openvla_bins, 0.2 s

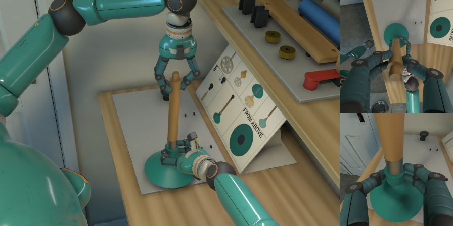R 11 105 1209, -47 -20 86, 87 -29 41, 31, tips 0 -27 145, 12 22 146, -12 21 146. L 15 -70 1075, -4 77 63, 99 -4 11, 17, tips 0 18 144, 12 -15 145, -12 -17 145. Base. Camera 944, 3 -77 -63

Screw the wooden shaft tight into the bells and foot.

128 128 128 128 128 128 33 128 128 128 128 128 128 128 128 128 128 126 127 128 129 128 7 128 150 141 128 111 136 128 110 136 128 128 128
